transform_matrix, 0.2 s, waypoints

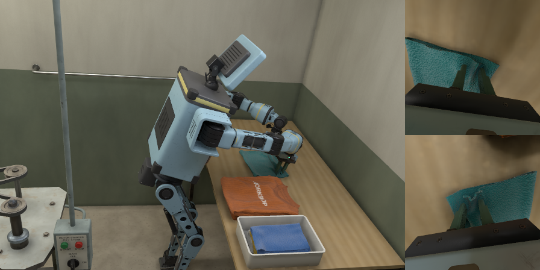R 543 -13 825, -22 0 -97, -97 -2 22, 28. L 548 199 827, -20 0 -98, 98 -2 -20, 28. Base. Camera -372 -1667 1981, 22 85 -47, 97 -20 11
right matrix: 0.017 -0.975 -0.223 0.543 -1.000 -0.016 -0.004 -0.013 0.000 0.223 -0.975 0.825; gripper: 0.028
left matrix: 0.021 0.980 -0.200 0.548 1.000 -0.022 -0.004 0.199 -0.008 -0.200 -0.980 0.827; gripper: 0.028
base: 0.000 0.000 0.000

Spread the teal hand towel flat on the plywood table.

right matrix: 0.017 -0.976 -0.216 0.548 -1.000 -0.018 0.001 -0.013 -0.005 0.216 -0.976 0.840; gripper: 0.032
left matrix: 0.021 0.980 -0.197 0.553 1.000 -0.021 0.000 0.200 -0.004 -0.197 -0.980 0.842; gripper: 0.032
